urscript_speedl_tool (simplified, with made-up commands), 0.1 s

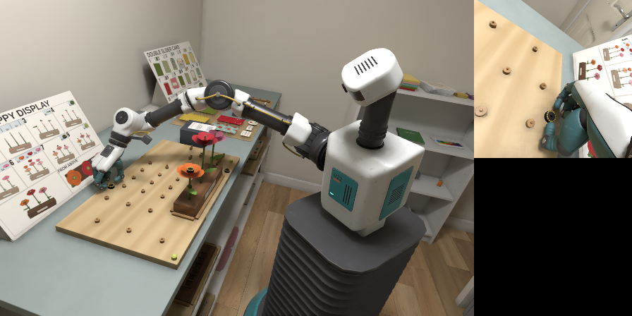R -350 592 789, 0 100 0, -51 1 -86, 16, tips 17 26 106, 17 69 107, 6 44 75, -10 40 66, -21 39 59. Base. Camera 618, 6 49 87, 99 -11 0

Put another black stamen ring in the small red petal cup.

speedl(in_tool([0.005, 0.006, 0.029, 0.00, 0.00, 0.00]), a=5)
rq_move(213)
set_thumb([0.000, 0.000, 0.000])
set_index([0.000, 0.000, 0.000])
set_middle([0.000, 0.000, 0.000])
set_ring([0.000, 0.000, 0.000])
set_little([0.000, 0.000, 0.000])
set_base([0.000, 0.000, 0.00])
